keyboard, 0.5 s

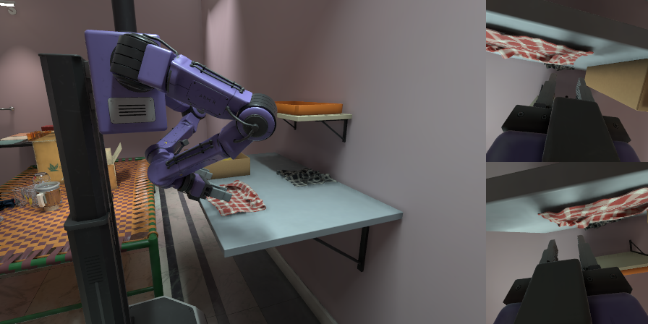R -62 324 799, 83 45 34, -38 0 93, 41. L -150 325 1018, 83 45 34, -38 0 93, 41. Base. Camera 1191, 0 26 97, 100 1 0

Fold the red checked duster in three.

R> a5 f5 s5 k6 j16 L> a7 f5 s2 k6 j16
